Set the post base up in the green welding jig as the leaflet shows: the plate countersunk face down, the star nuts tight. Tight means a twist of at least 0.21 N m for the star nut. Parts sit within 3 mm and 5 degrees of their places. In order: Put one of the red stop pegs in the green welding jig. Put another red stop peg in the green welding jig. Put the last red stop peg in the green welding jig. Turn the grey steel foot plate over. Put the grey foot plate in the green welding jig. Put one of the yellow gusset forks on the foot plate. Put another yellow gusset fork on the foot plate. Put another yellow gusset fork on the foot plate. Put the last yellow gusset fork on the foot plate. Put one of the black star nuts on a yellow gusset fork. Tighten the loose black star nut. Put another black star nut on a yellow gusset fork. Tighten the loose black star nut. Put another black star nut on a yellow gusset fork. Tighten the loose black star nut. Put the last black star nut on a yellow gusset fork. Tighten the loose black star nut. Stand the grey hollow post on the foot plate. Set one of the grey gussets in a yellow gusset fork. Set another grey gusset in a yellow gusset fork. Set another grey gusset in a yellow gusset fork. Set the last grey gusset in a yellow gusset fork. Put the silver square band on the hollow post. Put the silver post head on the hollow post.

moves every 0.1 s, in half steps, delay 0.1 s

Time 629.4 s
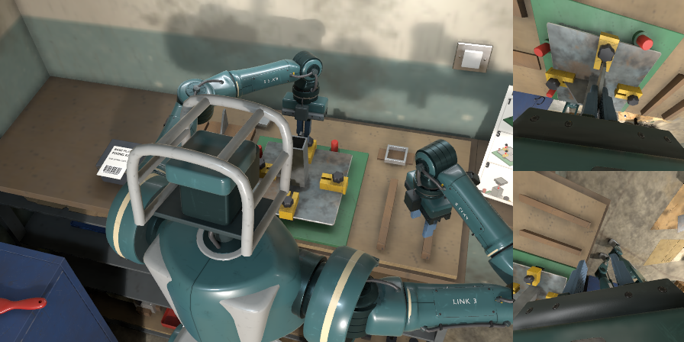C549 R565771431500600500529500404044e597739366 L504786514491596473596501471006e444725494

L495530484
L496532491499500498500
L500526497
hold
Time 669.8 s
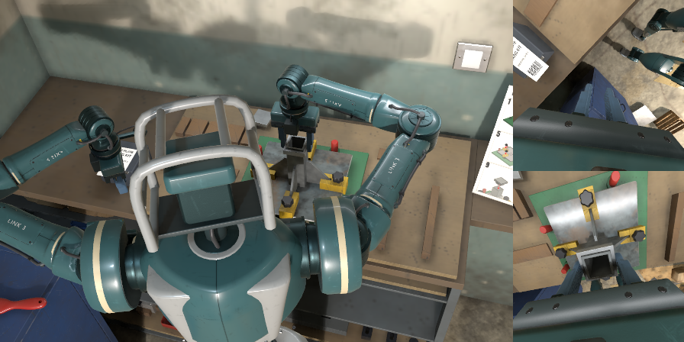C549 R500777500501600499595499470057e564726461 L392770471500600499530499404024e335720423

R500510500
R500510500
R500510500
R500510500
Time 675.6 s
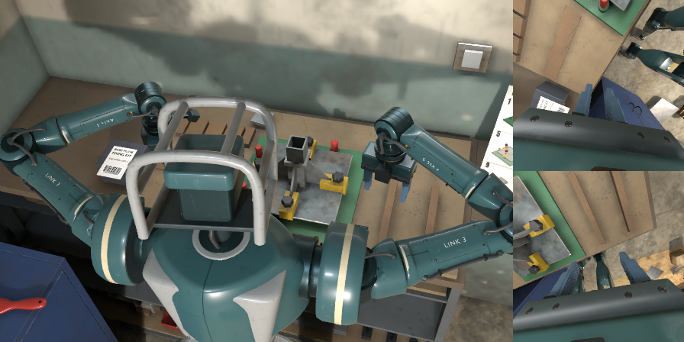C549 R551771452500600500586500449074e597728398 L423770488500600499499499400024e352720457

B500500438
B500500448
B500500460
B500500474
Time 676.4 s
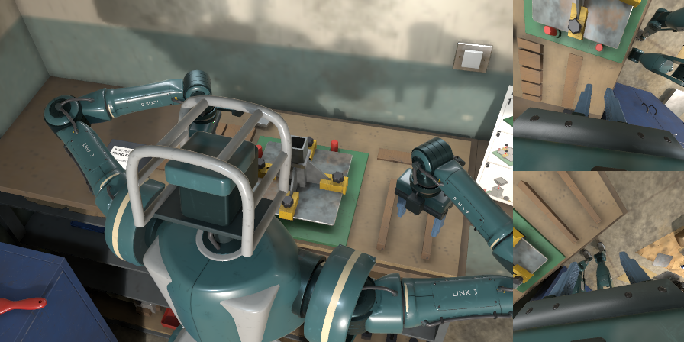C549 R564771432500600500573500432074e597728365 L446770494499600499478499403024e372720481

hold
L506508515503510500540
L514518535507524500540
L522528559512540499540
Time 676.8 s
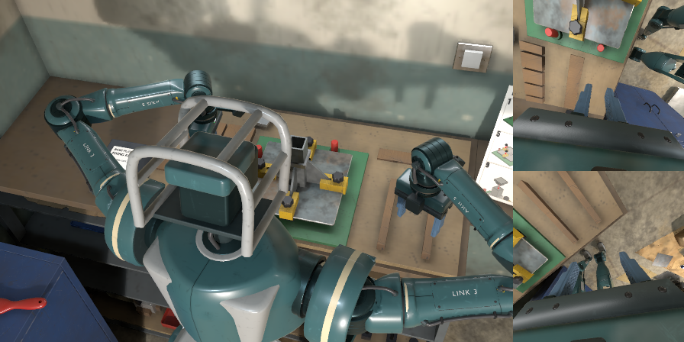C549 R564771432500600500573500432074e597728366 L446771496499600500475500403025e373720482

L528536574514550499538
L533542583517558500500
L535544589519562498500
L536544591520564500500e533510520
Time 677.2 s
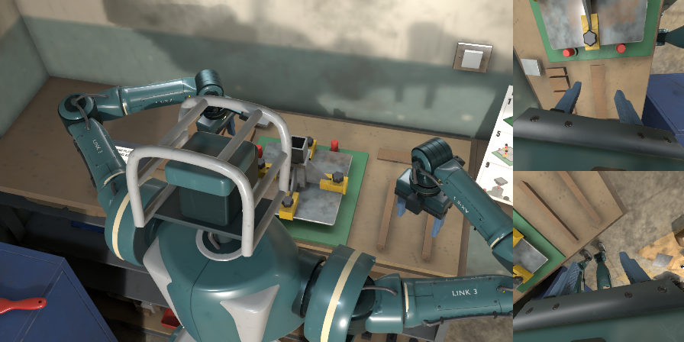C549 R564771432500600500573500432074e597728366 L453780513502599510439510422066e378722486

L536544591520564500500e534508519
L536542591520562503500
L536542591522560506500
L536544591523560507500
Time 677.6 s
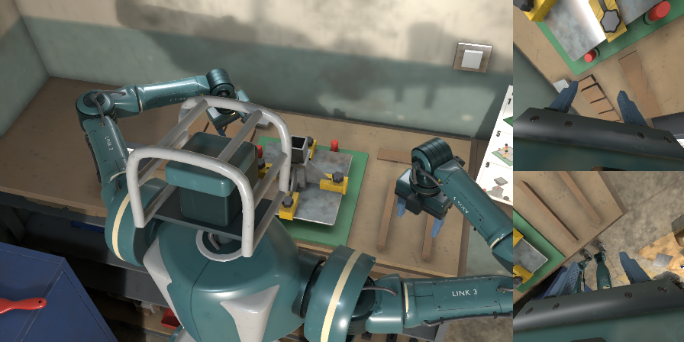C549 R564771432500600500573500432074e597728366 L460789532509597521410517459072e386725490

L536544591524560509500
L536542591526560511500
L536542588526560511500
L535540586526558511500
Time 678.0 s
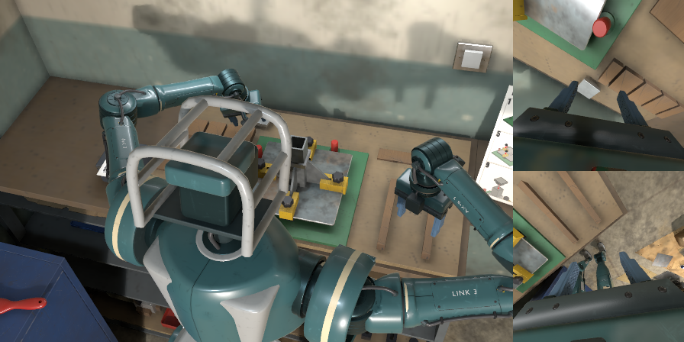C549 R564771432500600500573500432074e597728366 L468799551514594532401513505072e397730495

L533538580526552511500
L526530563519540508500
L518520544514528505500
L511508524508516501500
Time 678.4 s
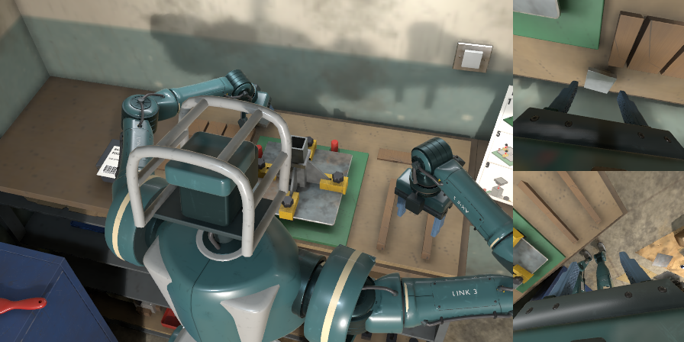C549 R564771432500600500573500432074e597728366 L474806567520589540408503540072e408737497

hold
hold
hold
L500512500501498502500
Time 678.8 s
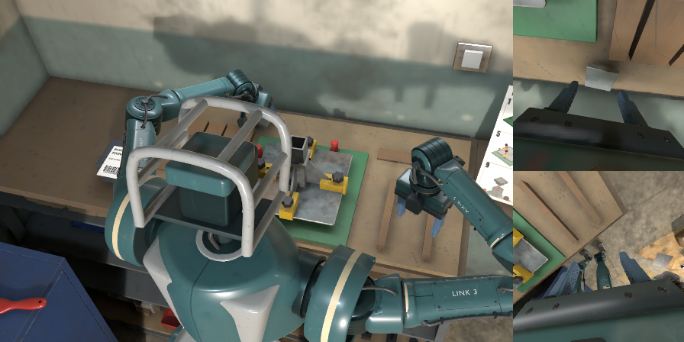C549 R564771432500600500573500432074e597728366 L475807568522588541410502544072e410738497

L500524497
L500532497500498503500
L500530500
L502528499
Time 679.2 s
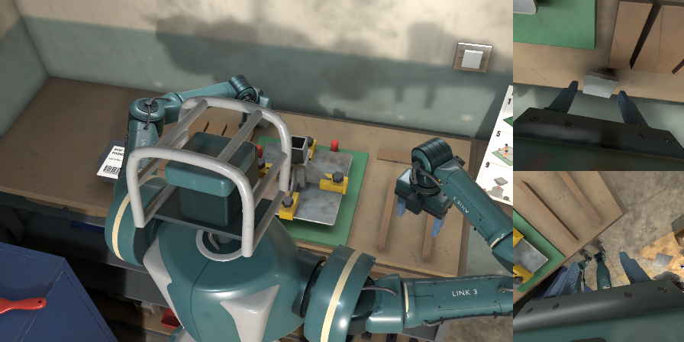C549 R564771432500600500573500432074e597728366 L475812568520589542410500543072e411740497

L499522498
L500512500
hold
hold
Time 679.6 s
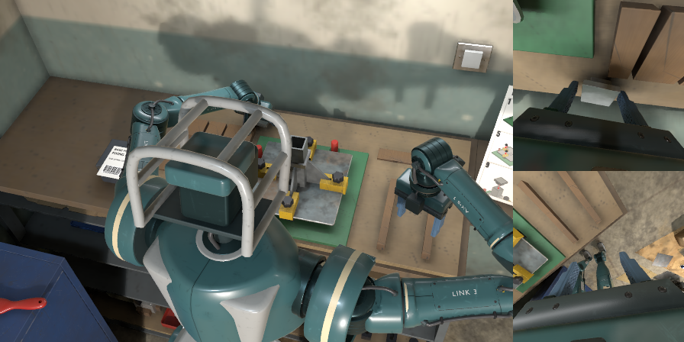C549 R564771432500600500573500432074e597728366 L475815568520589542410500543072e412742497

hold
L500500500500500500460
L500500500500500500460
L500500500500500500460
L500500500500500500460
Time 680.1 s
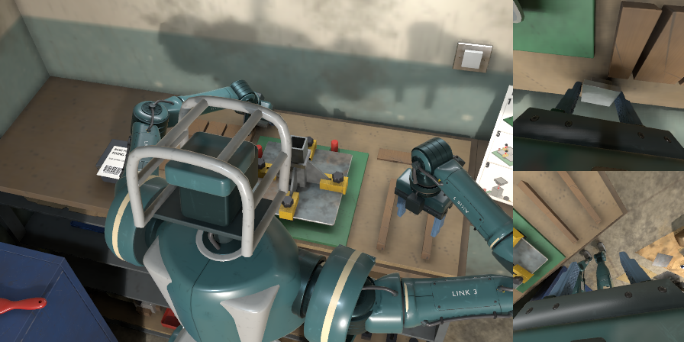C549 R564771432500600500573500432074e597728366 L475815568520589542410500543056e412742497

L500500500500500500490
L500500500500500500490
L500490500502500499490
L500470500
L500438500e487462502
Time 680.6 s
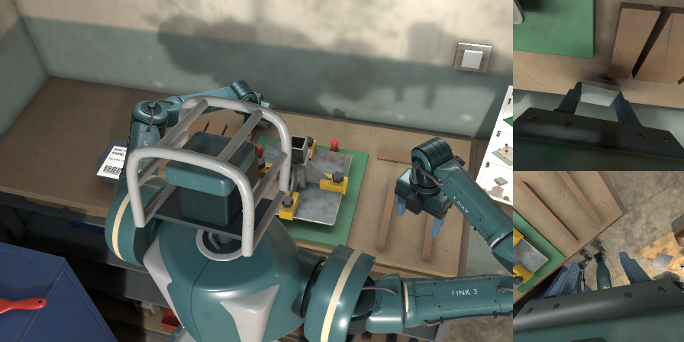C549 R564771432500600499573500432074e597728366 L475815568520589542410500543056e412742497

L500412497
L505398486500498500500
L511396469
L520408447500498500500
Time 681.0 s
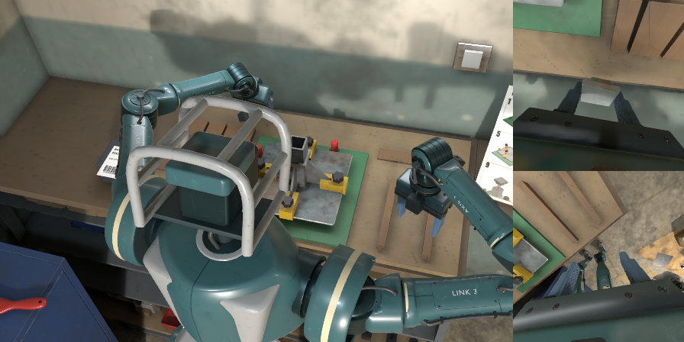C549 R564771432500600499573500432074e597728366 L475799567520588542409500542056e408733497

L526426428500496500500
L532440413500494500500
L534448409500494500500
L534452406499494498500
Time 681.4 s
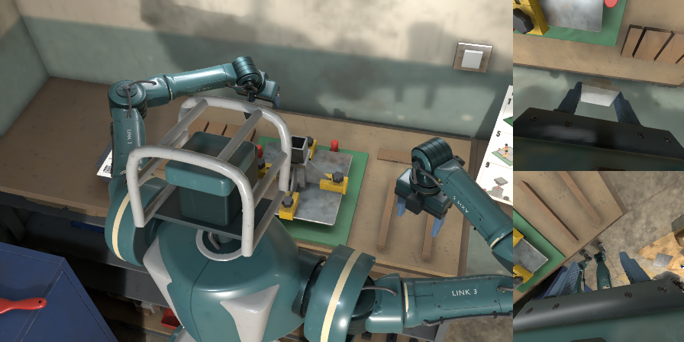C549 R564771432500600499573500432074e597728366 L481782550518588543408500539056e404724496

L536452405499494498500
L536452405500494500500
L536452405500494500500e525464496
L536454405499494498500e528458494
